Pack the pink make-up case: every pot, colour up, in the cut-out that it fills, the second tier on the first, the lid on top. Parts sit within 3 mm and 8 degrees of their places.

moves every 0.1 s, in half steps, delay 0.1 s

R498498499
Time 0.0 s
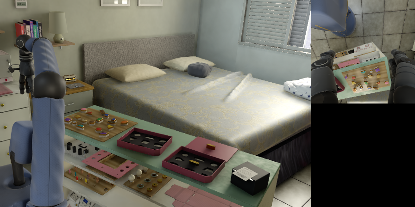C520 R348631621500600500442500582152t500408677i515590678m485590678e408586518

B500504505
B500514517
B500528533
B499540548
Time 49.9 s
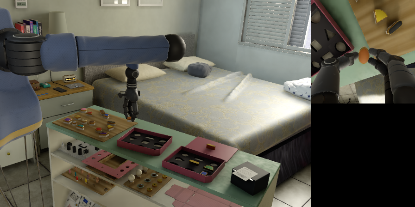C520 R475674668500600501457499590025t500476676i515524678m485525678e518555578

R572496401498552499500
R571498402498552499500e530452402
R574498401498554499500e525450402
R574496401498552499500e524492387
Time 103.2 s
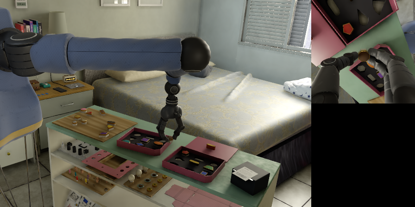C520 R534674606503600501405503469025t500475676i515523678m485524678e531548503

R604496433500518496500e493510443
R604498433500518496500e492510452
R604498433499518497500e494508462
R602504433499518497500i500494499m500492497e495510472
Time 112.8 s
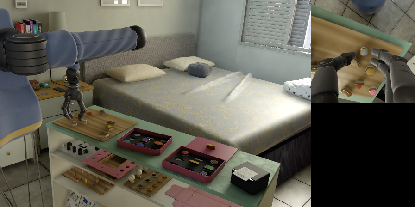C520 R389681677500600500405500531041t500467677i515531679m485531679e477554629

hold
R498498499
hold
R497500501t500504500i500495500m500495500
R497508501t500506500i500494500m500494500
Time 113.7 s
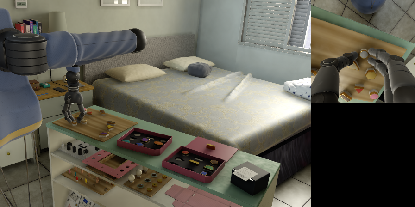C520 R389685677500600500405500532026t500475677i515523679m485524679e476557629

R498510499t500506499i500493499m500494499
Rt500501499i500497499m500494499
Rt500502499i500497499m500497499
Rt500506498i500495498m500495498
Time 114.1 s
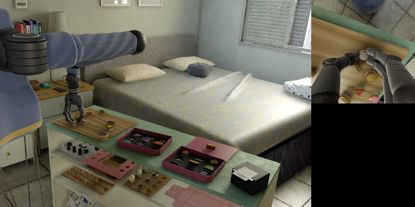C520 R389688677500600500405500532017t500478677i515517678m485519678e476560630

Rt500511497i500493498m500494498
Rt500511496i500493497m500493497
hold
hold
R496484500
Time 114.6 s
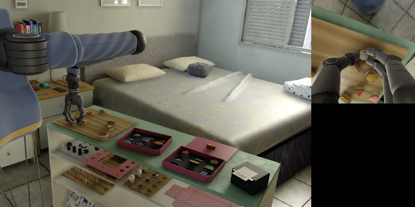C520 R389688677500600500405500532016t500480676i515517678m485519678e476560630

R499468497
R512452491
R529444482
R549450470e542460462
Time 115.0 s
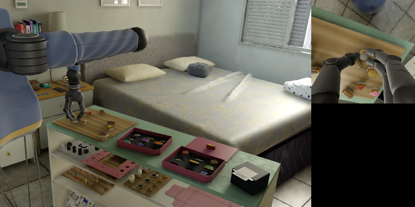C520 R391680676500600500405500532016t500480676i515517678m485519678e478556628

R566466457498500499500e556464449
R585480447
R599492439498500499500
R606496434499500497500
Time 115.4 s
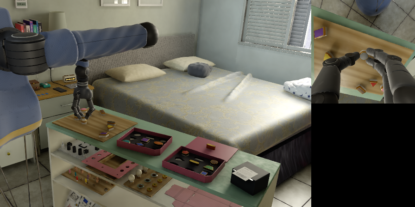C520 R410674664500600500405500532016t500480676i515517678m485519678e495548612

R606496434e574488406
R603496434e569486401
R603496436e565494397
R606498434497500498500e563494393
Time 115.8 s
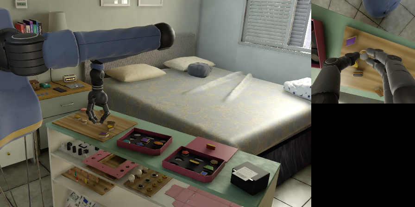C520 R431674652501600500405501532016t500480676i515517678m485519678e507546596

R605498435e556492392
R603498434499500497500e553496385
R603498434e548498382
R605498435499500497500e543496379
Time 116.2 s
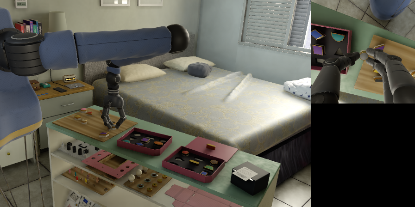C520 R455674638502600500405502532016t500480676i515517678m485519678e520544571

R606498434
R604498433497500496500
R606496434e523504382
R605502435e516502385
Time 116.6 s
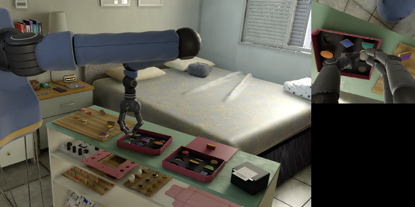C520 R478674623503600499405503532016t500480676i515517678m485519678e528544545

R602506438499500497500e511506394
R589510444e507512410
R574514454e503512429
R554516466e500514454
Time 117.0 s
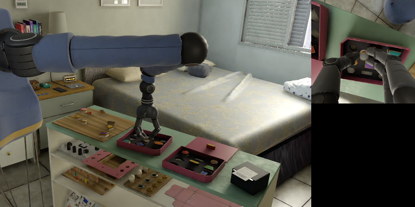C520 R500676611504600499405504532016t500480676i515517678m485519678e531545522

R536512477e501510466
R517508486499500497500
R505506496
hold
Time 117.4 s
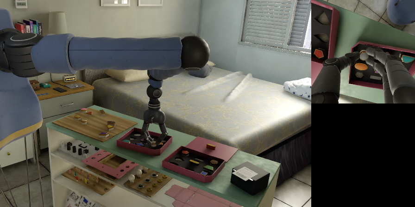C520 R507679606504600498405505532016t500480676i515517678m485519678e531547515

hold
hold
R497498498
R497498498501500498500
R496506500498500495500t500507498i500495499m500494498
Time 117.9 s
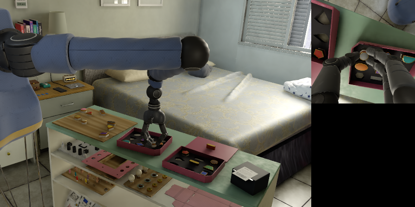C520 R507680606505600498405505532016t500480676i515517678m485519678e531547515

R495514502498500492500t500506498m500495498
R494518503498500492500t500505499i500496499m500495499
R496516500m500496499
R498512499t500504499i500497499
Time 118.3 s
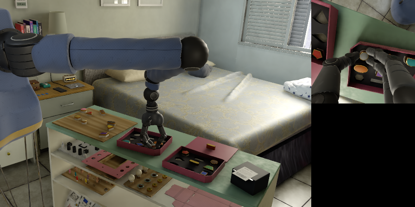C520 R507683607510599497406510532017t500479677i515518678m485519678e531548519

R497510498
R497506498
R497502501
hold
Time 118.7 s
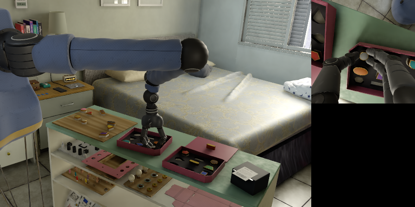C520 R507686607510599497406510532017t500479677i515518678m485519678e531550520

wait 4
Rm500497499
hold
hold
R498494499t500502499i500499499m500498499
Rt500499500i500499500m500499500
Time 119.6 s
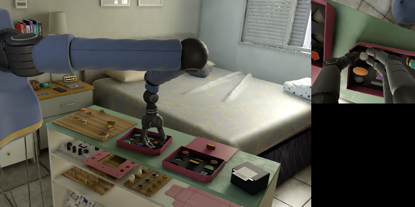C520 R507686607510599497406510532017t500479677i515518678m485520678e531550520

Rt500498500i500501500m500501500
R496496500t500497500i500503500m500503500
R496494500t500497500i500504500m500504500
R497492501t500497500i500504500m500504500
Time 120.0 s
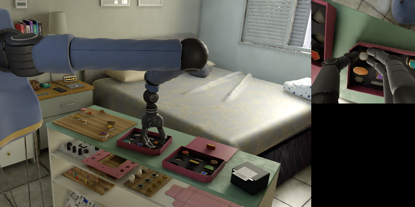C520 R507686607510599497406510532022t500476677i515520678m485521678e531550520

R498484499t500499500i500504500m500502500
R498474499
R498468499
R497470498e498484499
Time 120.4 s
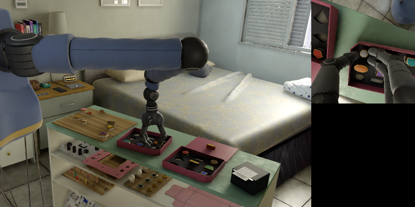C520 R507682607510599497406510532027t500474677i515524678m485524678e531548519

Re499488497
R497492501
hold
hold
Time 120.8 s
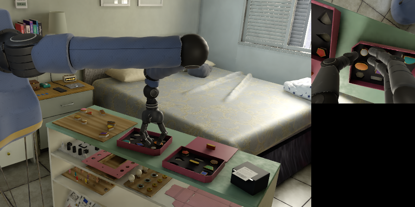C520 R507679607510599497406510532027t500475677i515524678m485524678e531546518

R484494512500502500500t500497500i500503500m500503500
R471490527500504500500t500488500i500512500m500512500
R457486544500506500500t500487500i500513500m500513500
R444484558500508500500
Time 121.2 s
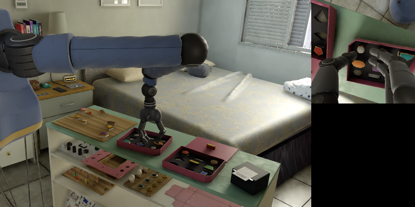C520 R503678611509600497406510534040t500468677i515531679m485530678e531546522

R429486573499510502500e492494592
R418488585501512503500e485494609
R413492589501514503500e480500613
R413496589501514503500e475506610
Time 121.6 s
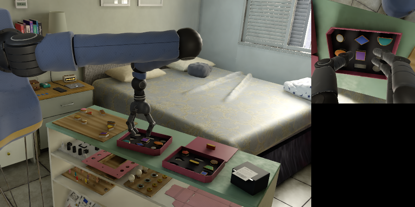C520 R488676627508600496409509541054t500461677i515538678m485537678e529544542

R413496589502514501500e472510606
R413498586502512501500e466512605
R412496591503512502500e464508601
R413498589503512504500e459514597
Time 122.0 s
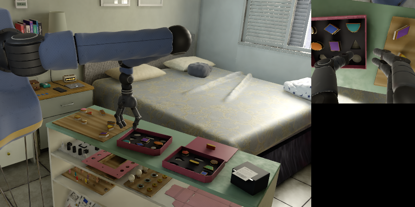C520 R469676647506600496414507550054t500461677i515538678m485537678e522545568

R412494591503514504500e456510595
R412500591501514503500
R414496592503512502500
R412500588503512502500e441510588
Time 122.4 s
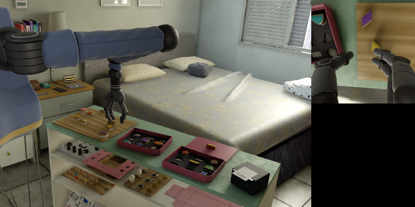C520 R448676669503600496420505560054t500461677i515538678m485537678e508548595

R413496589503512502500e429480593
R412494591503512502500e427482590
R413494589503514502500e426500582
R414500587503514502500
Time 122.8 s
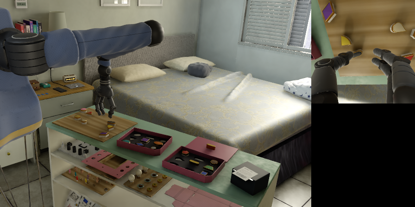C520 R429676689502600498426503568054t500461677i515538678m485537678e492545615

R416502588503512502500
R417506586503512502500
R423510576504512500500e424526563
R435514562503510499500e437520552
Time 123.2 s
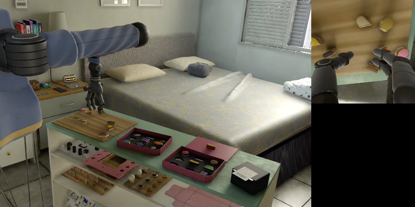C520 R414677705500600498432501573054t500461677i515538678m485537678e479550627

R453514547502506501500
R468514532502504501500
R484508516
R494504503
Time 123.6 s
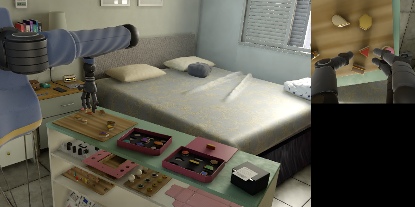C520 R405680715500600499436501577054t500461677i515538678m485537678e467554636

R497500498503500499500
R497500498
hold
hold
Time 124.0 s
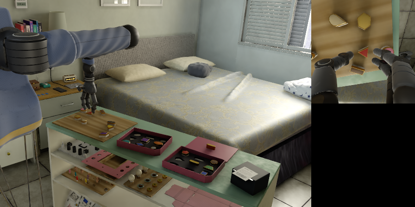C520 R404681715500600500436500577054t500461677i515538678m485537678e467554636

hold
R498508499t500506500i500494500m500494500
R498518499
R498524499t500506500i500494500m500494500
R498522499t500506500i500494500m500494500
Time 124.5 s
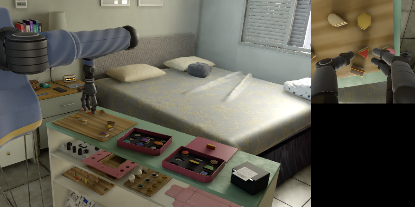C520 R404684715500600500436500577044t500466677i515533678m485533678e467557636

R498516499t500506500i500494500m500494500
R498508499t500506500i500494500m500494500
R497502498t500506500i500494500m500494500
Rt500501500i500499500m500499500
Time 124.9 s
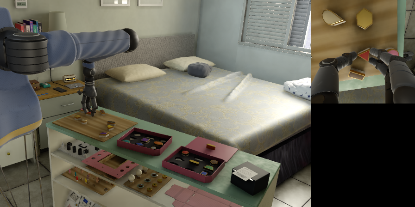C520 R405687715500600500436500577032t500472677i515527679m485527679e466559636

Rt500505498i500497499m500497499
Rt500509497i500494498m500494498
Rt500511496i500492497m500492497
hold
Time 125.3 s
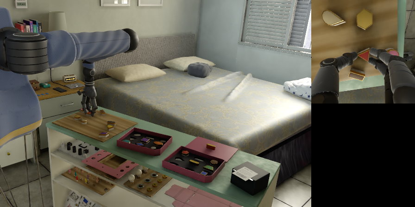C520 R405687715500600500436500577030t500473677i515526678m485526678e466559636

Rt500511497i500491498m500492498
R497498501
R497496501
R498484499
R499468497
R510452487500504500500e518470489
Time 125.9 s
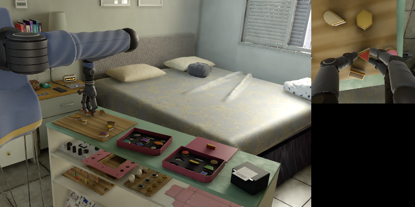C520 R405685715500600500436500577030t500474677i515526679m485526678e467558636

R522444473500510500500e533466477
R538450457500518500500e553474463
R550464443500524500500e557466456
R565482424497530501500e565462445
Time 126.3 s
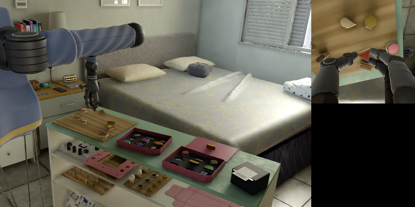C520 R411675708500600501444499583030t500474677i515526679m485526678e474551631

R576490414497534501500e579476429
R581494408498538499500e584494421
R580498407498538499500e586508413
R580496410498536499500e580508412
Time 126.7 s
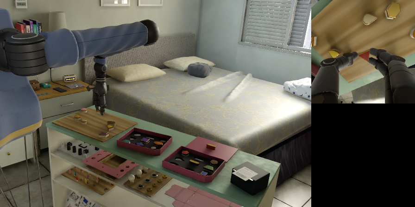C520 R430674687500600501470499595030t500474677i515526679m485526678e496546611

R580498410497536501500e575508407
R580498410498538499500e570506404
R580500407498538499500e566508399
R579496409498536499500e565504392
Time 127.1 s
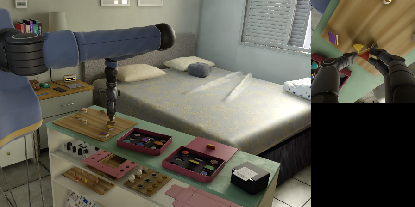C520 R449674667500600501498499600030t500474677i515526679m485526678e511546590

R580498410498536499500e560506389
R581502408498536499500e551508389
R578508411498536499500e547508389
R569510422498532499500
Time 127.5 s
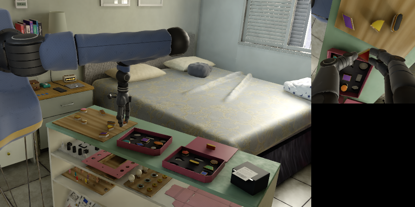C520 R464675650500600500522500598030t500474677i515526679m485526678e521547571

R556512437500526500500
R539518451498520499500
R528512467498514499500
R513508485
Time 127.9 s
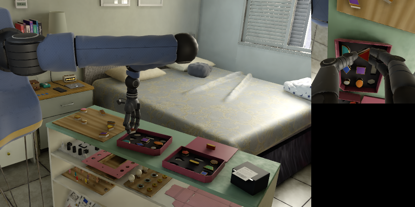C520 R476678637500600500539500592030t500474677i515526679m485526678e527550553

R502506497
hold
R497498498
hold
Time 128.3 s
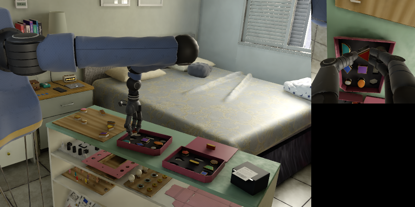C520 R478679636500600500541500591030t500474677i515526679m485526678e528551550

hold
hold
R497506501496500503500t500509497i500492497e496502511
R498516503492500502500t500507498i500493498m500494498
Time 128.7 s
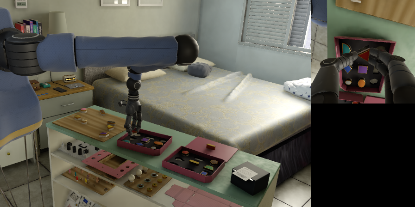C520 R477680636499600499541502591030t500474677i515526678m485526678e527551551

R498520503492500502500t500506498i500494498
R497518501m500495498
R499516497t500506499i500495499m500496499
R497510496t500505499
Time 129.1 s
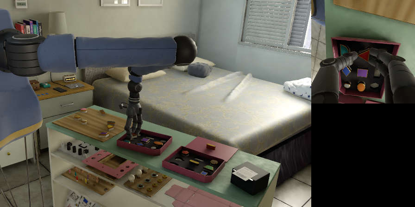C520 R478684636498600495541506591030t500473677i515526678m485526678e527553555

R497506498i500496499
R497504501
Rm500497499
hold
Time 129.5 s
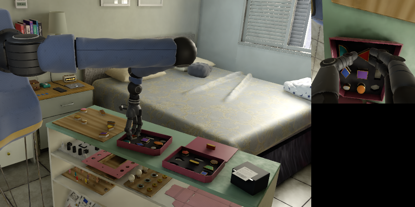C520 R478686636498600495541505591031t500473677i515526678m485526678e527554555

hold
R497496498t500502499i500498499m500498499
R497494498t500499500i500499500m500499500
Rt500498500i500501500m500501500
Rt500498500i500503500m500503500
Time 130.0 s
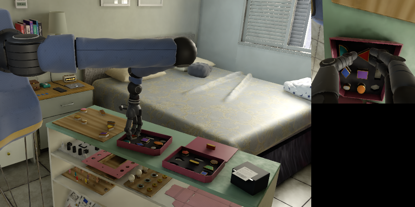C520 R478686636498600495541505591032t500471677i515527678m485526678e527554555

R498496499t500497500i500504500m500505500
R497494501t500497500i500504500m500504500
R497482501i500502500m500502500
R498472499
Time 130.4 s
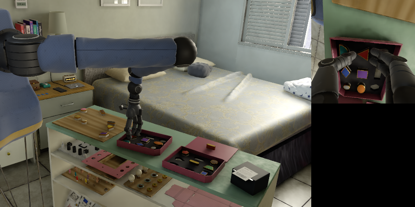C520 R478685636498600495541505591040t500468677i515531679m485531678e527554555

R498468499
R497472498e499486497
R497480501e502486497
hold
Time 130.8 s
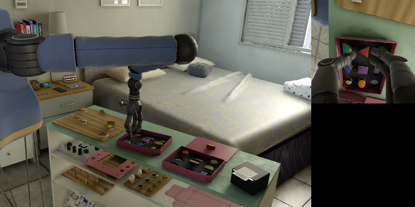C520 R478679636498600495541505591041t500468677i515531678m485531678e527551553

hold
hold
R488494514500496500500t500497500i500503500m500503500
R479488529500492500500t500489499i500512499m500512500
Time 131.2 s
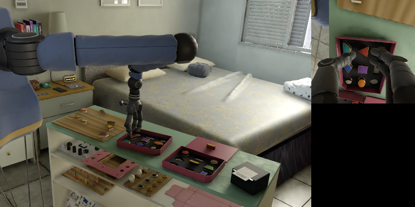C520 R477679637498600495540505592042t500467677i515531679m485531678e526550555

R466486548501488498500t500485499i500516499m500516500
R457484565501484498500
R447486582501478498500i500507500e469492588
R440488595503474499500e458492600
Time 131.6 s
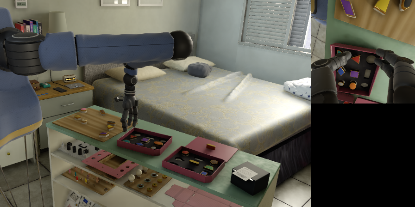C520 R469677651499600496528505596071t500453676i515546678m485546678e521549570

R434492601503472499500e450498605
R432494600502472501500e448500601
R434494601503474499500e446500596
R434498601504474500500e440502595
